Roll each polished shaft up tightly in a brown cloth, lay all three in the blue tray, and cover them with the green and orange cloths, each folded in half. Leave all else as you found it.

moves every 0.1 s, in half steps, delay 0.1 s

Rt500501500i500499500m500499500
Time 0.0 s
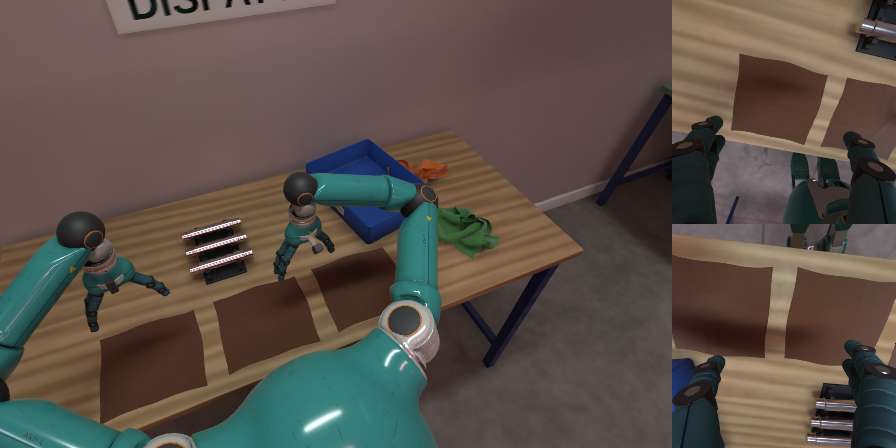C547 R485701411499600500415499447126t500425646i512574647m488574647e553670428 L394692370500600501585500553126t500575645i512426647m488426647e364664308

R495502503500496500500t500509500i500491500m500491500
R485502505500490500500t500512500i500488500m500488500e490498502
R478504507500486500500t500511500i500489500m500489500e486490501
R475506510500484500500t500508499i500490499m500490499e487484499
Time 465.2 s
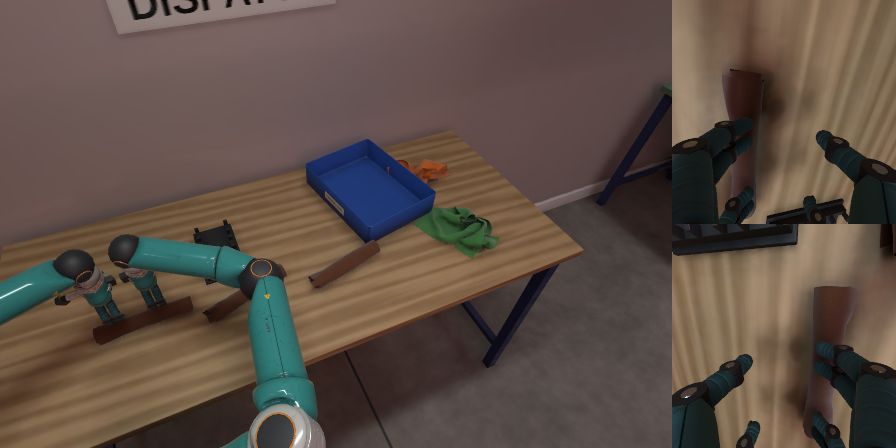C547 R384727406487597523546526415066t500458645i512541646m488540646e464679378 L362728394488596523454474585069t500544645i512458647m488457647e330660317

R515500474488500492500t500503500i500497500m500497500 L515500474487500494500m500503500
R519500469487500494500t500501500i500499500m500500501 L519500469487500494500
R519500469487500494500m500501500 L519500469485500492500
R515502474485500492500t500499500i500501500m500501500 L515500474485500492500
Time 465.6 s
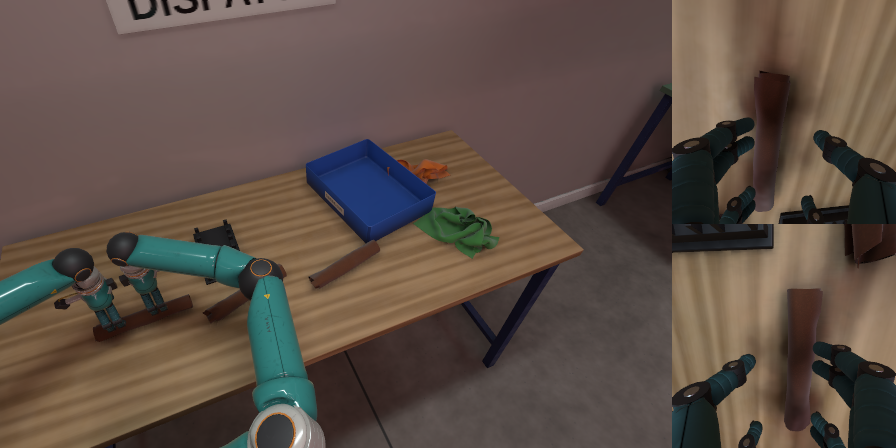C547 R387727401492599515547517413062t500460645i512539646m488539647e464679378 L365728389492598515453483587064t500541645i512460647m488459647e330660317

R510506480487500491500 L510506480487500494500
R506510487488500492500 L508510485488500492500
R505514491490500494500 L505514491488500492500
R505516494488500495500 L504516495490500494500
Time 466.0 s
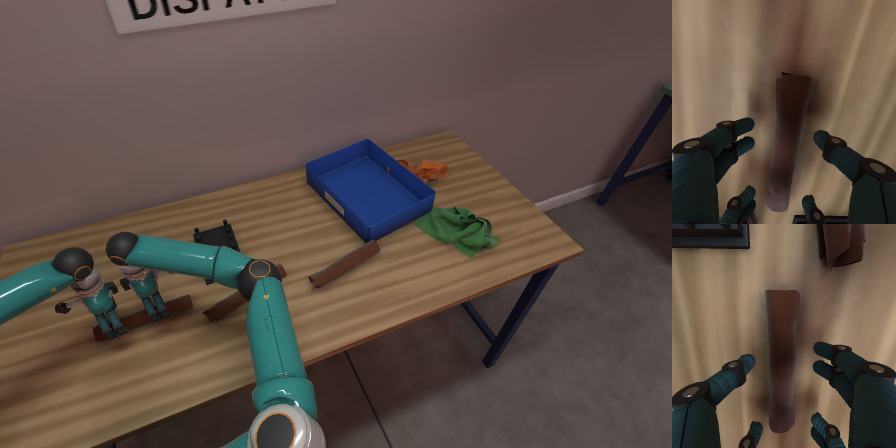C547 R389729396498600505548505412064t500459645i512540646m488540647e463681378 L367730384498600505452495588064t500541645i512460647m488460647e330662317

R503516497491500495500 L503516497493500496500e508504507
R501514498495500496500 L500512497494500498500
L501506498
hold
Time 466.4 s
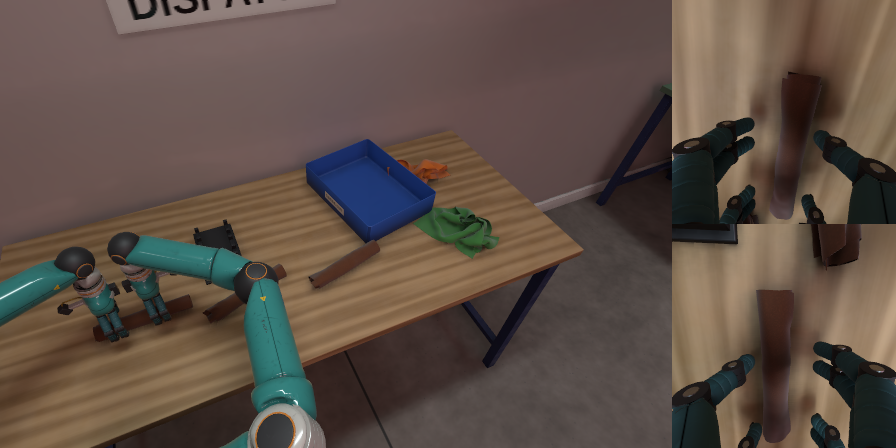C547 R390732395500600500548500412064t500459645i512540646m488540647e461682377 L368732383500600500452500588064t500541645i512460647m488460647e331663318

hold
hold
R497500503 L497502503500498500500
R495502509499498502500 L495504506
R492506515500496500500 L494508510500496500500
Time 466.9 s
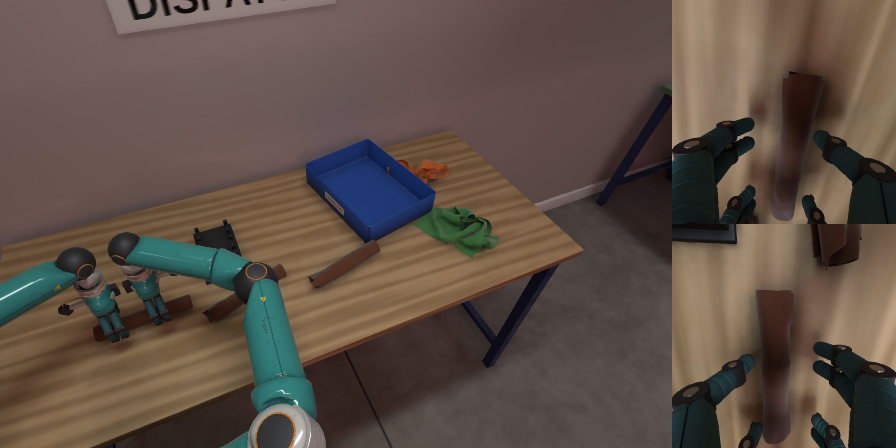C547 R389732396500600500548500412064t500459645i512540646m488540647e461682377 L368732384500600500452500588064t500541645i512460647m488460647e331663318

R491508516500494500500 L494510510500492500500
R492512512500492500500 L495514509500492500500
R495514509500494500500 L498516506
R498518506 L500518503500498500500
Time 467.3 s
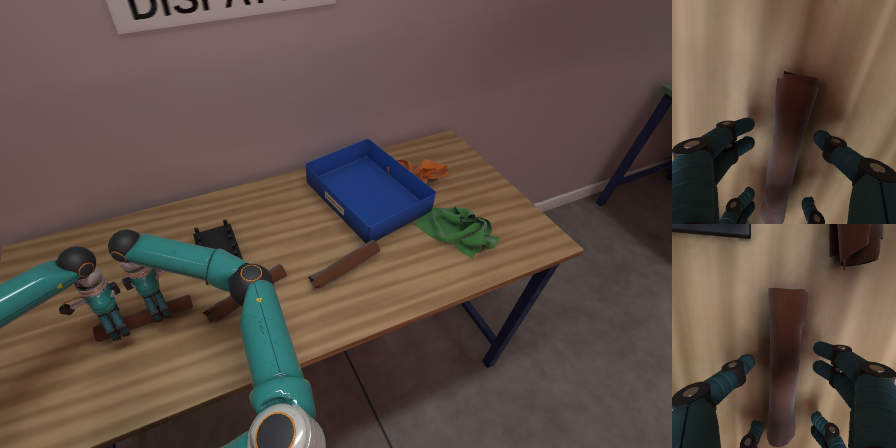C547 R388733399500600500552500414064t500459645i512540646m488540647e459683376 L366735386500600500448500585064t500541645i512460647m488460647e332665319

R499520502500498500500 L500520500
R500520500 L500520500
R500520500 L500520500
R500518500 L500516500
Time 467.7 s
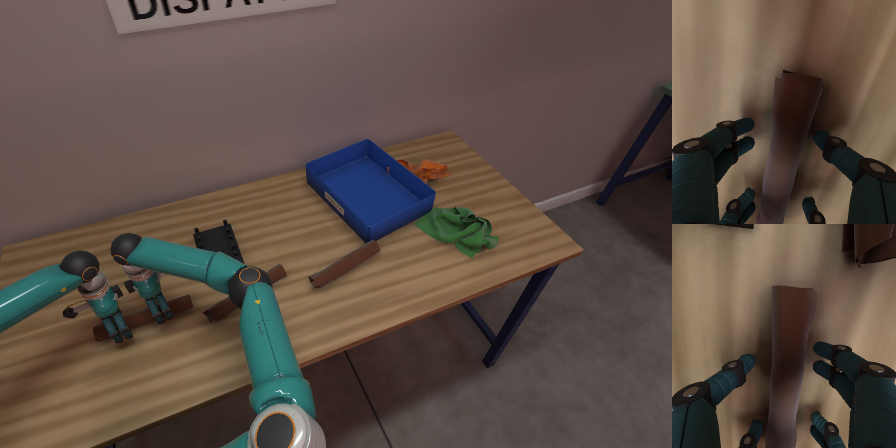C547 R387737399500600500553500415064t500459645i512540646m488540647e458685376 L366739386500600500447500585064t500541645i512460647m488460647e333667320

R500512500 L500510500
R500504500 L500504500
R500502500
hold
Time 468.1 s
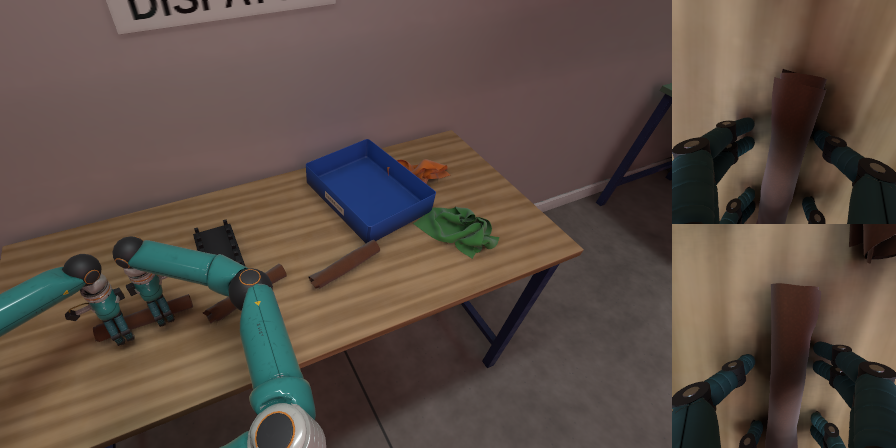C547 R387740399500600500553500415064t500459645i512540646m488540647e458686376 L366741386500600500447500585064t500541645i512460647m488460647e332669320

hold
Rt500504500i500496500m500496500 Lt500496500i500504500m500504500
Rt500505500i500495500m500495500 Lt500495500i500505500m500505500
Rt500505500i500495500m500495500 Lt500495500i500505500m500505500
Rt500505500i500495500m500495500 Lt500495500i500505500m500505500
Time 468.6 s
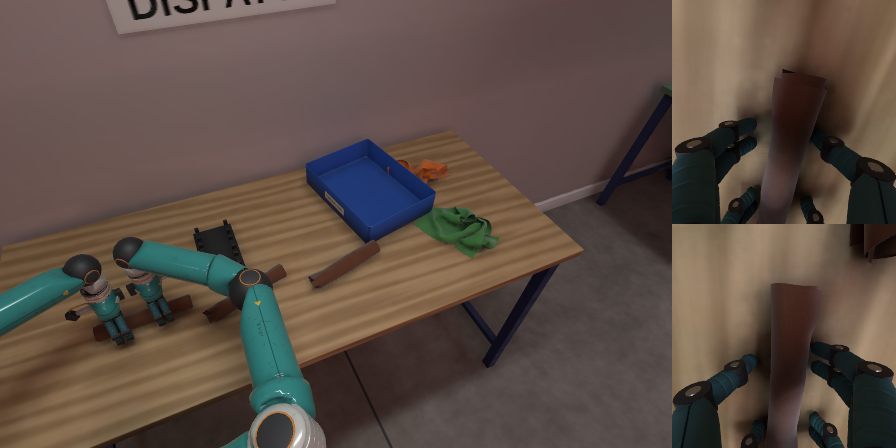C547 R387740399500600500553500415057t500463645i512537646m488537647e458686376 L366741386500600500447500585058t500538645i512463647m488463647e332669320

Rt500505500i500495500m500495500 Lt500495500i500505500m500505500
Rt500505500i500495500m500495500 Lt500495500i500505500m500505500
Rt500505500i500495500m500495500 Lt500495500i500505500m500505500
Rt500505500i500495500m500495500 Lt500495500i500505500m500505500
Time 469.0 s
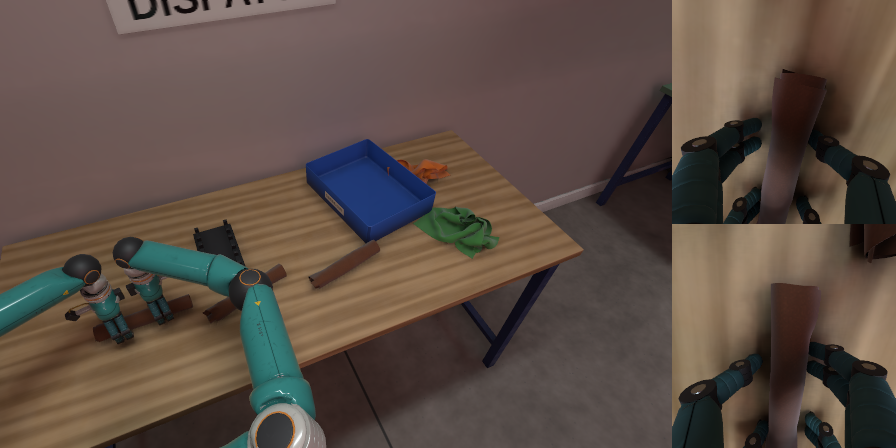C547 R387740399500600500553500415045t500469646i512531647m488531647e458686376 L366741386500600500447500585045t500532645i512469647m488469647e332669320

Rt500505500i500495500m500495500 Lt500495500i500505500m500505500
Rt500505500i500495500m500495500 Lt500495500i500505500m500505500
Rt500505500i500495500m500495500 Lt500495500i500505500m500505500
Rt500505500i500495500m500495500 Lt500495500i500505500m500505500
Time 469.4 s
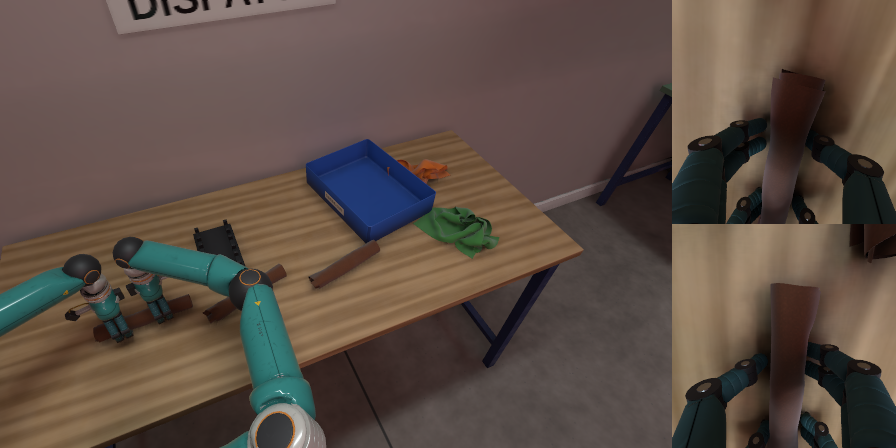C547 R387740399500600500553500415034t500475646i512526647m488525647e458686376 L366741386500600500447500585035t500527646i512475647m488474647e332669320

Rt500505500i500495500m500495500 Lt500495500i500505500m500505500
Rt500505500i500495500m500495500 Lt500495500i500505500m500505500
Rt500505500i500494500m500494500 Lt500494500i500505500m500505500
Rt500506499i500494499m500493499 Li500505500m500506500
Rt500502499i500493499m500493499 Lt500498499i500506499m500506499
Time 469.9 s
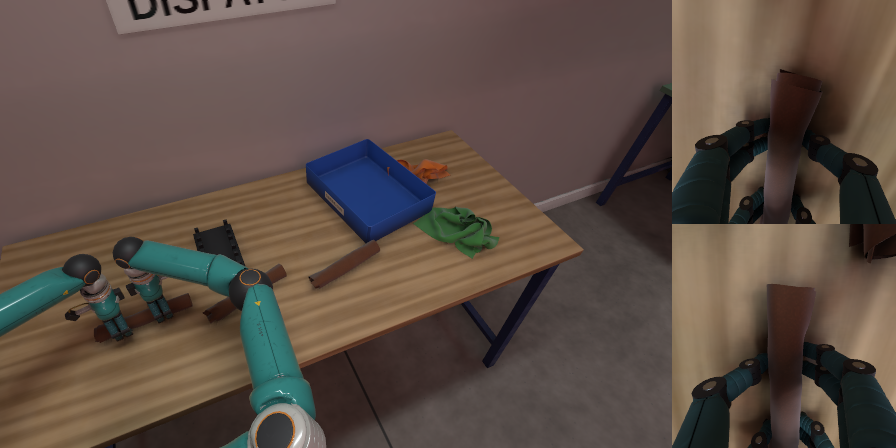C547 R387740399500600500553500415029t500477647i512524648m488523648e458686376 L366741386500600500447500585028t500524647i512479647m488478647e332669320

Rt500504499i500497499m500497499 Li500507499m500507499
Rt500515494i500488496m500488496 Li500507499m500503499
Rt500527488i500480492m500480492 Li500507499
Rt500535482i500473489m500473489 Lt500498499i500507499
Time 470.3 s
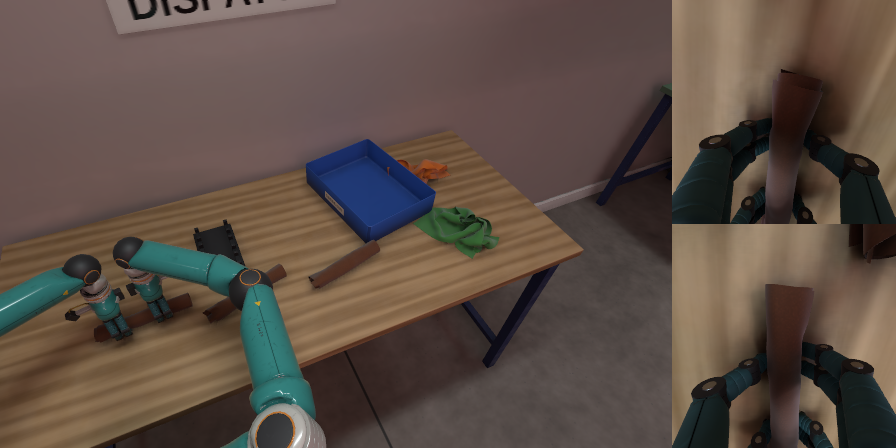C547 R387740399500600500553500415028t500477646i512522647m488522647e458686376 L366741386500600500447500585028t500526646i512482648m488480647e332669320

Lt500493498i500507498m500506498
Rm500474489 Lt500480493i500516494m500515495
Lt500469486i500524489m500524490
Lt500466483i500527487m500527488
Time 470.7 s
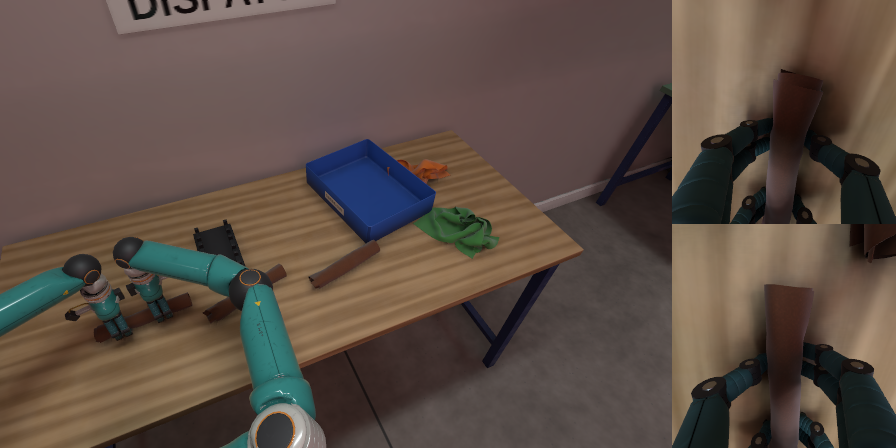C547 R387740399500600500553500415027t500478646i512522647m488521647e458686376 L366741386500600500447500585027t500526646i512482648m488480647e332669320

Lt500467484
hold
Li500526488
Lt500470486
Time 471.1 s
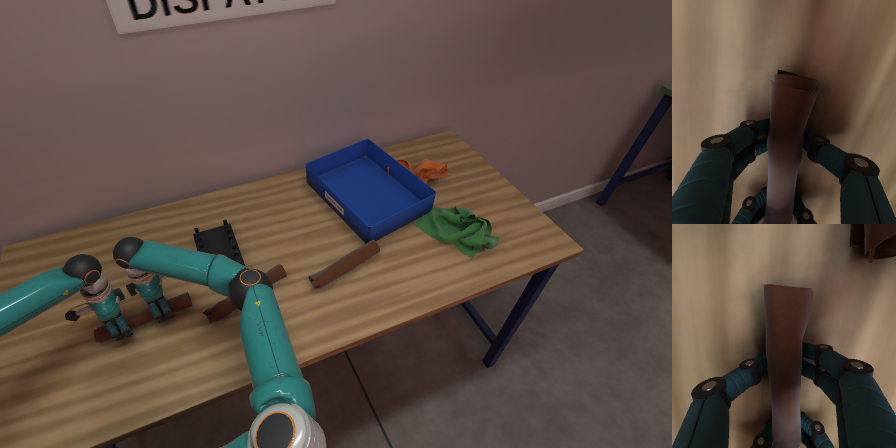C547 R387740399500600500553500415027t500478646i512522647m488521647e458686376 L366741386500600500448500585024t500523644i512483647m488480647e332669320

hold
hold
hold
hold
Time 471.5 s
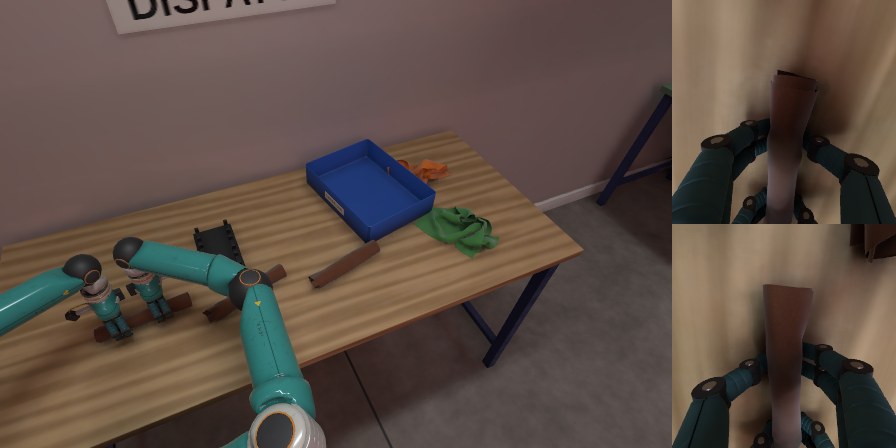C547 R387740399500600500553500415027t500478646i512521647m488521647e458686376 L366741386500600500448500585024t500522644i512483647m488480647e332669320

hold
hold
hold
hold
